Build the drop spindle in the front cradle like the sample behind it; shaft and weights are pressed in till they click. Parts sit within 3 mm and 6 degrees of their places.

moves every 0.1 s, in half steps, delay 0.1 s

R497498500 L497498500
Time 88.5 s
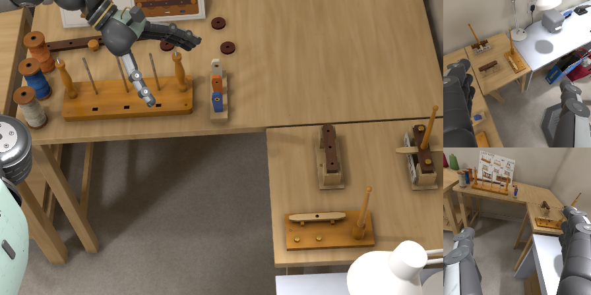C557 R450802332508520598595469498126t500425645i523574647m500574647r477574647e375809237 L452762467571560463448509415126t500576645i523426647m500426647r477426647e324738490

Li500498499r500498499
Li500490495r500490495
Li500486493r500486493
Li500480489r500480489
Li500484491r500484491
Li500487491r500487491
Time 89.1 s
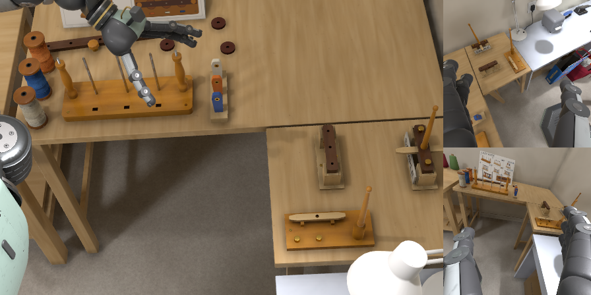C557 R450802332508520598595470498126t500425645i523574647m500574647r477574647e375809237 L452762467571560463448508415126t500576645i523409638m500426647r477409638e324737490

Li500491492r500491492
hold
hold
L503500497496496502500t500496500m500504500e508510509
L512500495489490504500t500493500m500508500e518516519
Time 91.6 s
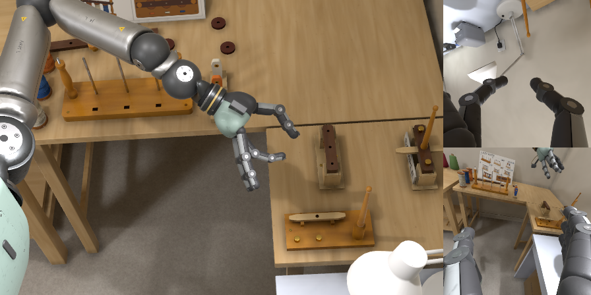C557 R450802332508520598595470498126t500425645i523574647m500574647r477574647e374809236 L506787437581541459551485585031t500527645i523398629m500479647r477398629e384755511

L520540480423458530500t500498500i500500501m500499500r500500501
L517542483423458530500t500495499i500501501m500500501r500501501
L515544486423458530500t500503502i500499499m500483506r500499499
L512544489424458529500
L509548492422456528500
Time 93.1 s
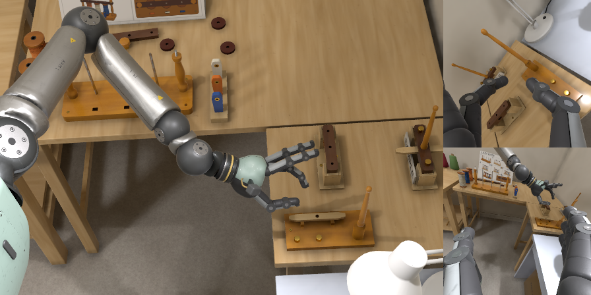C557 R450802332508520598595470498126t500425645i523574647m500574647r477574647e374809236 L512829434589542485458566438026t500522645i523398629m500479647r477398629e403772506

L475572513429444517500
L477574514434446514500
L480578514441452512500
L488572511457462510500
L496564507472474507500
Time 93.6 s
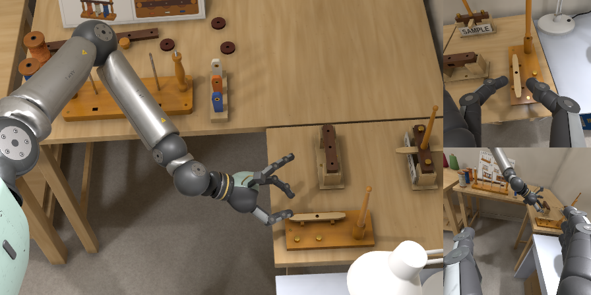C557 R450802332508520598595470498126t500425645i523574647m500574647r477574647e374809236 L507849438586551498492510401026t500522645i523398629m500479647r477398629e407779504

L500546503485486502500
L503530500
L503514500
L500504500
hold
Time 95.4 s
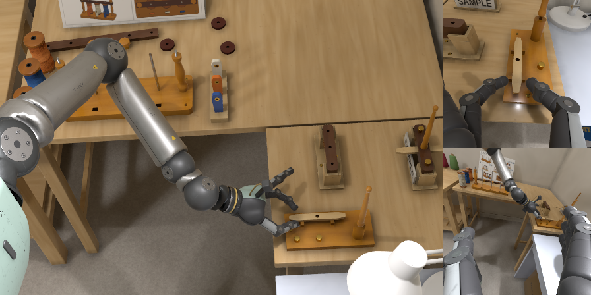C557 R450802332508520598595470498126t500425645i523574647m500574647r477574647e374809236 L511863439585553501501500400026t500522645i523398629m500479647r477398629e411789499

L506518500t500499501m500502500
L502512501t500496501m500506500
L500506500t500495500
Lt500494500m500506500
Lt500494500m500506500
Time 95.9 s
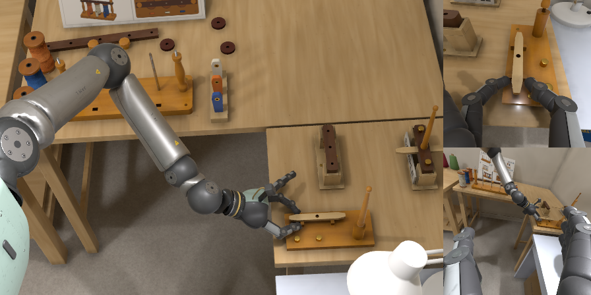C557 R450802332508520598595470498126t500425645i523574647m500574647r477574647e374809236 L512866439585553501502500400021t500520645i523398629m500482647r477398629e412791498

L501498498500500500500t500494500m500506500
Lt500494499m500502499
Lt500499500m500503499
L503498497500500500500t500496498i500501501m500510496r500501501
Lt500493497i500505504m500517494r500505504
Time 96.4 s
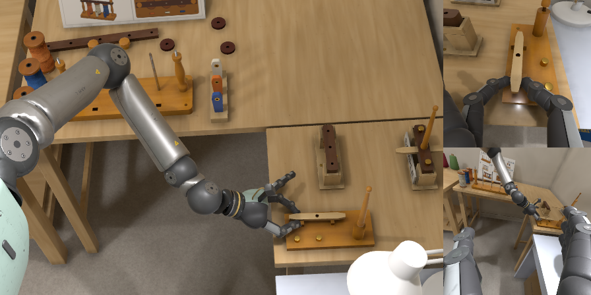C557 R450802332508520598595470498126t500425645i523574647m500574647r477574647e374809236 L512867439585553502502500400014t500514645i523398629m500483647r477398629e412792498

Lt500490496i500506505m500521492r500506505
Lt500489495i500506505m500520492r500506505
Li500506505r500506505e490514499
Li500506505r500506505e480526498
L501498496i500507505r500507505e477532496
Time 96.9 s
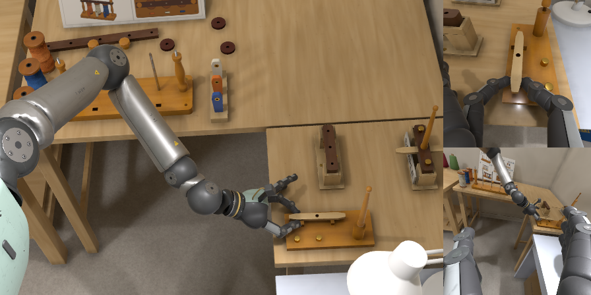C557 R450802332508520598595470498126t500425645i523574647m500574647r477574647e374809236 L512867439585553502502500400014t500514645i523405635m500483647r477405635e411793498

Li500507504r500507504e477530496
Li500507504r500507504e476532494
Li500507504r500507504e474534493
Li500507504r500507504e473536492
L500498494i500507504r500507504e472538489
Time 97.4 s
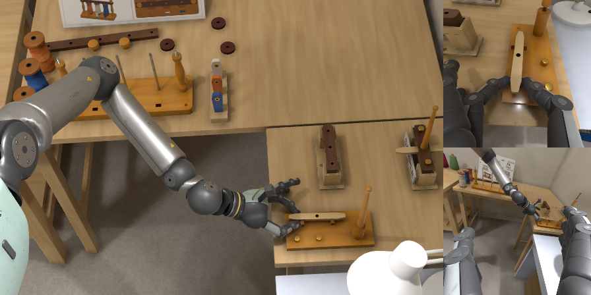C557 R450802332508520598595470498126t500425645i523574647m500574647r477574647e374808236 L512867439585553502502501400014t500514645i523415642m500483647r477415642e405801497

Le469540486
L501500493499502502500e468544482
Le466546478
Le466548475
L501500493e463552470
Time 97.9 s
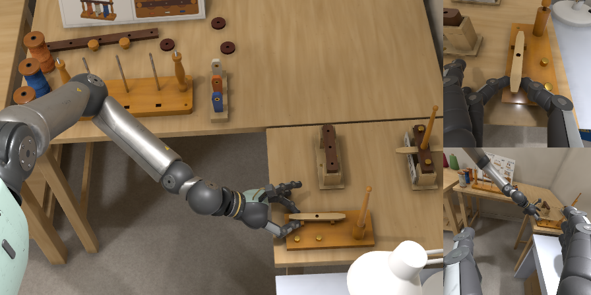C557 R449802332508520598595469498126t500425645i523574647m500574647r477574647e374808236 L512866439585553502503501400014t500514645i523421645m500483647r477421645e396811493

L499500492e462554464
Le462556458
Le462556453
L499500492e464556447
L501500490497504500500e467554441
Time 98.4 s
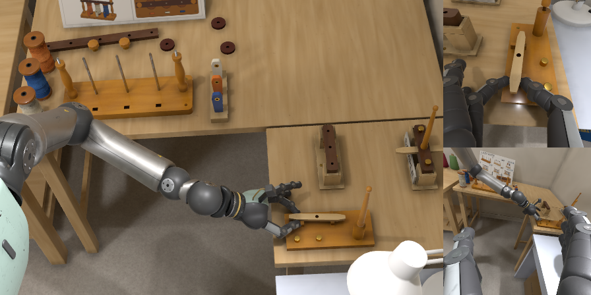C557 R450802332508520598595470498126t500425645i523574647m500574647r477574647e374809236 L512866439585553503503501400014t500513644i523421645m500482648r477421645e386825484

Le468552434
L501500490e470550428
Le475548425
L499498489e480542426
L496484489e489524453
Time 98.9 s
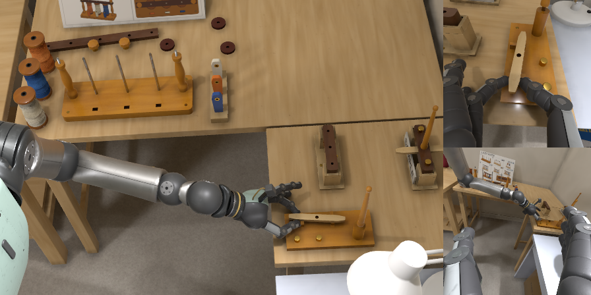C557 R450802332508520598595470498126t500425645i523574647m500574647r477574647e375809236 L512866440585553503503500400014t500512644i523421645m500481648r477421645e377838467

L494466492e495506485
L486454498t500495498e492496506
L474458517t500495498m500518493e483492517
L463470545500500497500t500497499m500511496e465486528
L455480569i500499499m500508497r500499499e450478536
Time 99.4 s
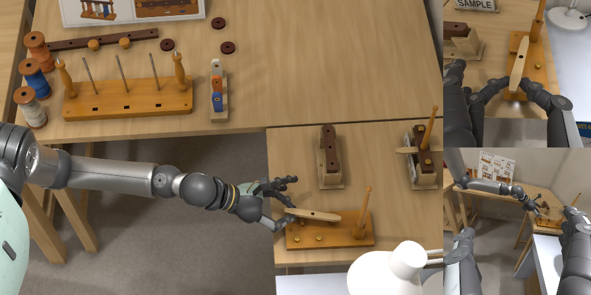C557 R450802332508519598595470498126t500425645i523574647m500574647r477574647e374809236 L508858441585553502502500400011t500512644i523421645m500484647r477421645e373840463

L452488588500500497500i500497498r500497498e445468542
L454492598500500497500e445464542
L461502604500500497500i500496498r500496498e451464540
L471512605500500497500e464468535
L486516592500498497500e483478525
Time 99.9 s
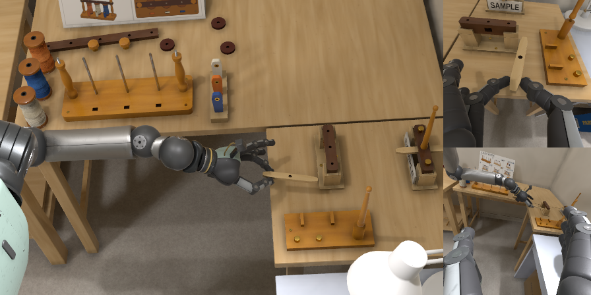C557 R450802332508520598595469498126t500425645i523574647m500574647r477574647e374808236 L497857466586551502502500400012t500513644i523418643m500484648r477418643e359831473

L500516572
L517510544
L527508521
L519502506
hold
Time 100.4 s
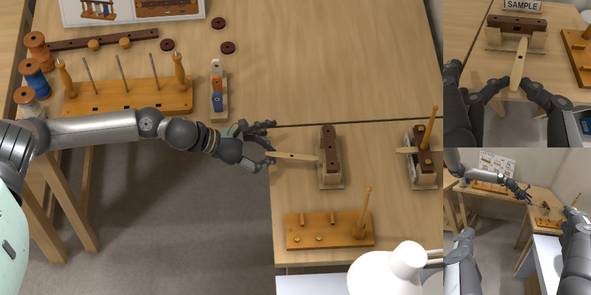C557 R450802332508520598595470498126t500425645i523574647m500574647r477574647e374809236 L500860480586550502502500400012t500513644i523417643m500484648r477417643e360828478

L497498500
hold
L498498499501500498500
L500498497501496496500
L500498500502494494500
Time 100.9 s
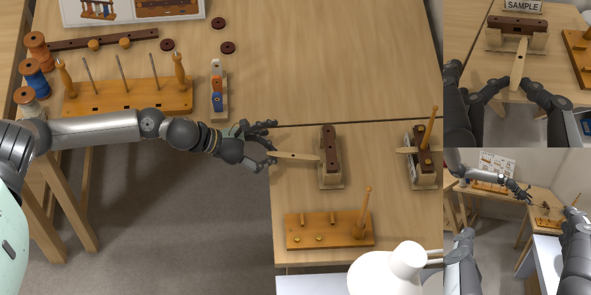C557 R450802332508520598595470498126t500425645i523574647m500574647r477574647e374809236 L500860480587550502503500400012t500513644i523417643m500484648r477417643e361829478

L500496500505492494500
L498496499505490494500
L498498499505490494500
L500498500505492494500
L501498498504492495500
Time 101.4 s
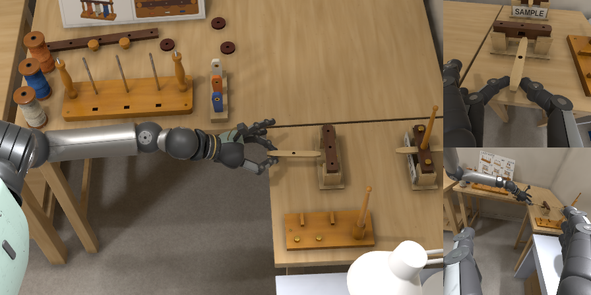C557 R450802332508520598595470498126t500425645i523574647m500574647r477574647e374809236 L500860480589545512511504401012t500513644i523417643m500484648r477417643e359832473

L501498498501492496500
L506496500501496496500
L508498499503498497500
L510498501
L513498501
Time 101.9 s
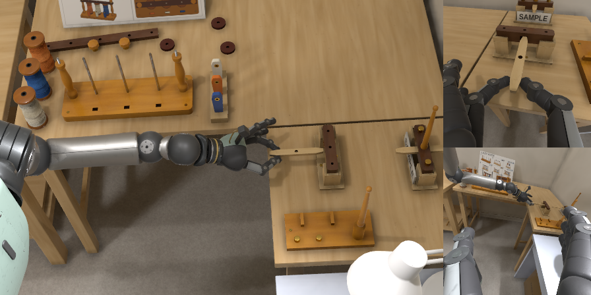C557 R450802332508520598595470498126t500425645i523574647m500574647r477574647e374809236 L502860480589541517516506401012t500513644i523417643m500484648r477417643e360835469

L518498500
L523498501
L531498501e534500506
L540496500
L544496501
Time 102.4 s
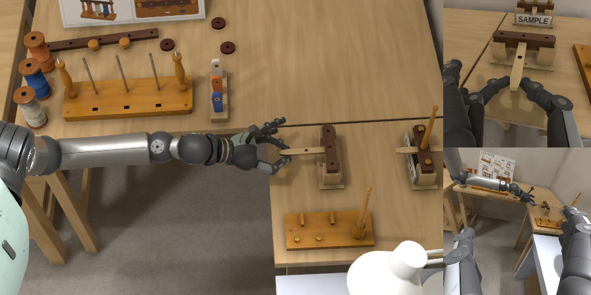C557 R450802332508520598595470498126t500425645i523574647m500574647r477574647e374809236 L509859480589541517516506401012t500513644i523417643m500484647r477417643e366835470

L541498502
L540498500
L536496502
L527496500
L517498499
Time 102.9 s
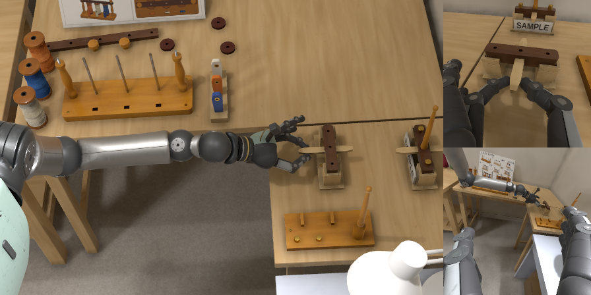C557 R450802332508520598595470498126t500425645i523574647m500574647r477574647e374808236 L520859481589541517516506401012t500513644i523417643m500484647r477417643e377836469

L508498499
hold
hold
Lt500496498m500506498
L499500502t500499500m500502500
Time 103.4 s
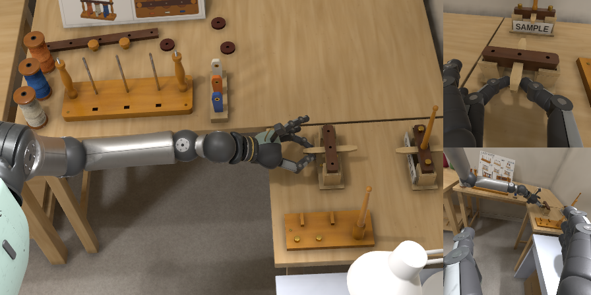C557 R450802332508520598595470498126t500425645i523574647m500574647r477574647e374808236 L522859481589541517516506401012t500513644i523417643m500484647r477417643e380837469

Lt500501500m500499500
hold
Lt500501500
L497496500t500501500m500499500
L497486500t500504500m500497500
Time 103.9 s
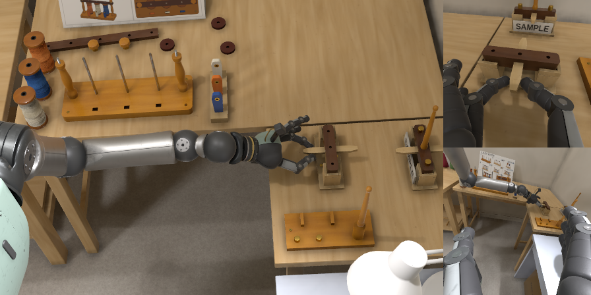C557 R450802332508520598595470498126t500425645i523574647m500574647r477574647e374808236 L522859481589541517516506401015t500514644i523417643m500482648r477417643e380837469

L496474499t500508500i500494496m500495499r500494496e501494511
L489462498i500488492m500497499r500488492
L483460495i500487491m500499499r500487491
L485462484499500502500i500487491r500487491
L495468469497502503500t500500501i500490492m500502500r500490492
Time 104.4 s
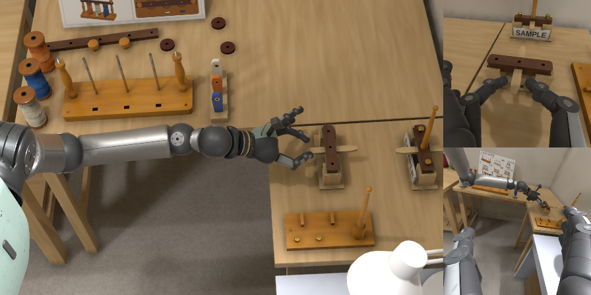C557 R450802332508520598595470498126t500425645i523574647m500574647r477574647e374809236 L520852480589542517516506401026t500522644i523406635m500478647r477406635e378835471

L509474441498504506500t500497499i500495496m500506498r500495496
L520478417498504506500t500499500i500497497m500502500r500497497e537508482
L525482402496504507500e545510476
L525486399496504507500i500499499r500499499e549510471
L525492399496504507500e550510467
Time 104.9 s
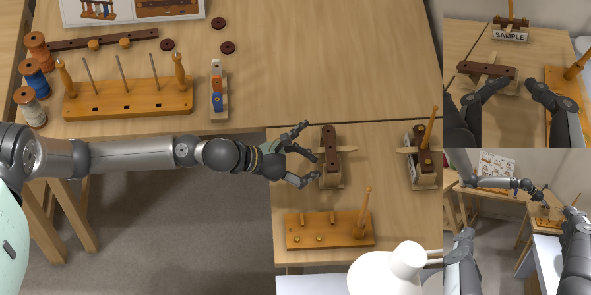C557 R450802332508520598595470498126t500425645i523574647m500574647r477574647e374809236 L524846460587547513513503401022t500521644i523398629m500481647r477398629e385837467

L526496401496504507500e553508464
L526502401496506507500e554506463
L525508405496506507500e553502464
L526508422496504507500
L530508441
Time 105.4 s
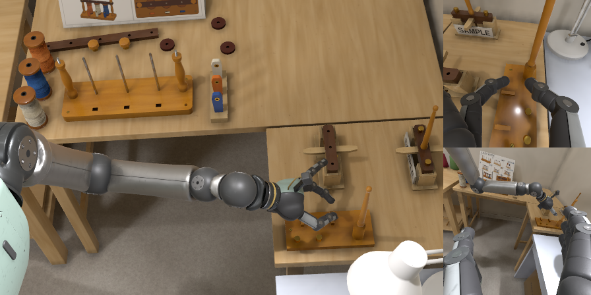C557 R450802332508520598595470498126t500425645i523574647m500574647r477574647e374809236 L531847434584554507508501400022t500521644i523398629m500481647r477398629e398839458

L533508465499502502500
L533508487
L521504497
hold
hold
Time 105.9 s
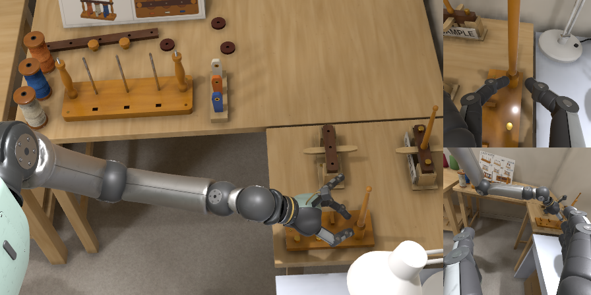C557 R450802332508520598595470498126t500425645i523574647m500574647r477574647e374808236 L539849427583555506507500400022t500521644i523398629m500481647r477398629e407838452

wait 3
L499500502
hold
L497500503
hold
hold
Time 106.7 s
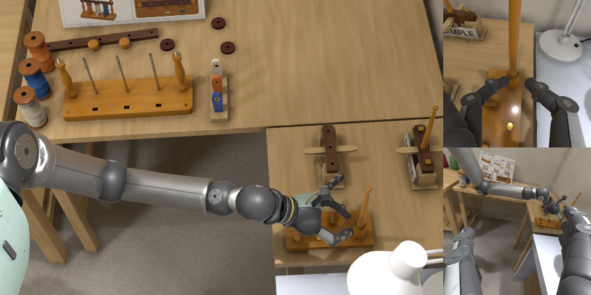C557 R450802332508520598595470498126t500425645i523574647m500574647r477574647e374808236 L539850428583555506507500400022t500521644i523398629m500481647r477398629e407838452

hold
L515502508500498503500
L529506512
L533506511
L527506508t500499501m500502500e525490496
L516500503t500496501m500505500
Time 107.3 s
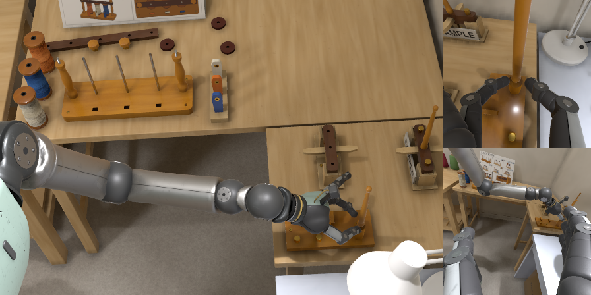C557 R450802332508520598595470498126t500425645i523574647m500574647r477574647e374808236 L544851429582556507508500400022t500521644i523398629m500481647r477398629e411837450

L506498502t500496500m500505500
Lt500495500m500505500
Lt500494500m500505500
Lm500505500
Lt500495500m500506500
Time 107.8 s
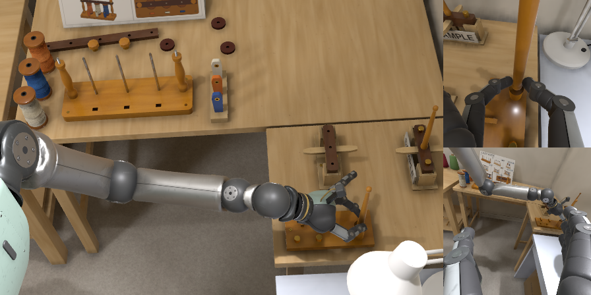C557 R450802332508520598595470498126t500425645i523574647m500574647r477574647e374808236 L547851430583556507508500400012t500516645i523398629m500487647r477398629e413836450

Lt500497498i500501501m500506497r500501501
Lt500493496i500503503m500512494r500503503
Lt500490495i500506505m500517491r500506505
Li500506505r500506505
L497494500t500489496i500506505m500516493r500506505
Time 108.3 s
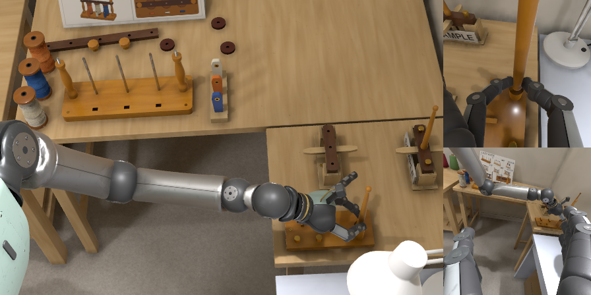C557 R450802332508520598595470498126t500425645i523574647m500574647r477574647e374808236 L547852430583556507508500400008t500514645i523400631m500489646r477400631e413836450

L497476500i500506505r500506505
L499456502i500507505r500507505
L500442500
L500440500t500490496i500507504r500507504
L499440504500498500500i500507504r500507504e521490494
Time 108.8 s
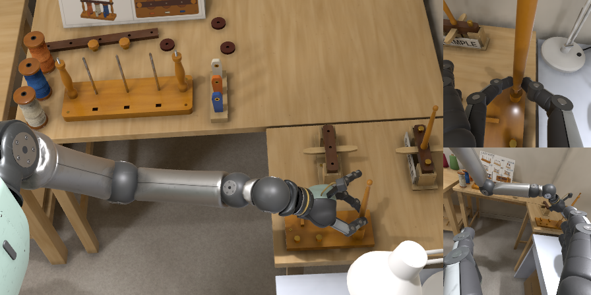C557 R450802332508520598595470498126t500425645i523574647m500574647r477574647e374808236 L546844430583556507508500400008t500514645i523409638m500489646r477409638e414836449

L496444510i500507504r500507504e518492495
L492458530500498500500i500507504r500507504e508498497
L488474550500496500500i500506503r500506503e496502502
L481486576498494499500e483506507
L475494598498494499500e476508509
